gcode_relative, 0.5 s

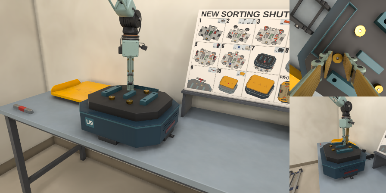R 949 47 191, 0 0 -100, -86 -51 0, 35. Base. Camera 52 -495 510, 84 42 -34, 46 -89 3

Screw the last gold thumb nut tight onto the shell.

G91 G1 X-0.4 Y0.8 Z-0.1 A0.0 B-0.1 C-1.1 S12.7
